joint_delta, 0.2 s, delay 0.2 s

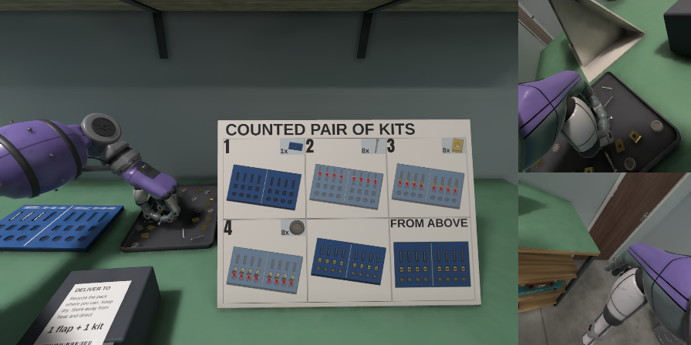R joints -52 63 134 130 106 -79 19, 332 -398 239, 17 0 -98, 98 0 17, 96, tips 15 -12 123, 21 106 124, 4 106 125, -13 107 122. L joints 142 106 -101 86 123 -82 -75, 354 528 25, 2 -3 -100, -60 80 -3, 0, tips 18 -39 106, 19 -51 108, 6 -43 66, -10 -41 58. Torso joints 256. Base. Head 45 27. Camera 195 65 368, 63 63 -45, 71 -71 0

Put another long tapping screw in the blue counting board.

R500500500500500500500500t500500500i500500500m500500500r500500500 L487559553544460541630500t500497499i501503497m500499498r500500500
